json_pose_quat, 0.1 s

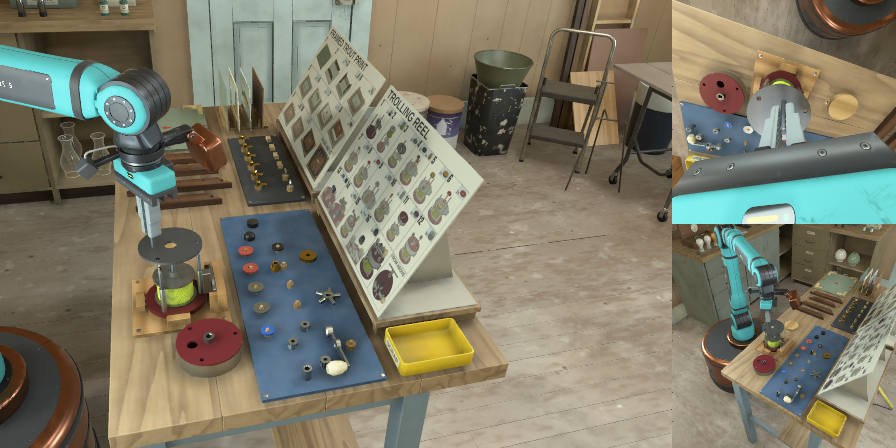R 402 -402 164, 0 0 -100, -16 99 0, 7. Camera 113 -1252 742, 53 65 -54, 80 -60 6
{"arm": {"position": [0.402, -0.402, 0.164], "rotation": [0.000, 0.078, -0.997, 0.001], "gripper": 0.007}}

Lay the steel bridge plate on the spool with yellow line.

{"arm": {"position": [0.403, -0.402, 0.155], "rotation": [0.001, 0.083, -0.997, 0.001], "gripper": 0.000}}
